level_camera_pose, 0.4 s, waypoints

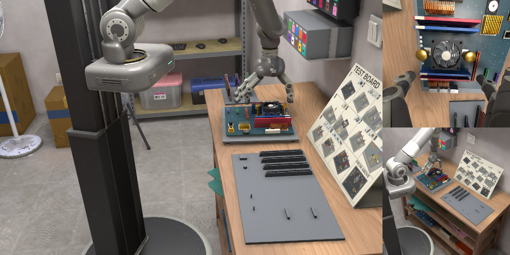R 260 630 1438, 0 100 0, -100 0 6, 141, tips 0 -83 176, 30 124 157, 0 81 178, -30 124 157. Base. Camera 717, -3 46 89, 100 7 0
R565657609500600500400500506141t500500500i500500500m500500500r500500500 B500500500

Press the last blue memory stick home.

R565657609500600500400500506113t500514500m500485500
